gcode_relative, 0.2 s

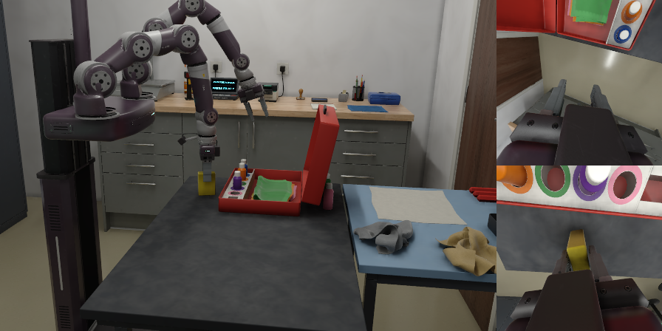R 349 56 69, -1 -1 -100, 26 -97 0, 37. L 513 304 254, 33 8 -94, -94 3 -33, 49. Base. Camera 668 -1562 586, -10 96 -28, 99 11 1

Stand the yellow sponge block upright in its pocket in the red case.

T1 G91 G1 X0.4 Y-0.1 Z0.1 A-0.1 B0.2 C0.0 S33.9
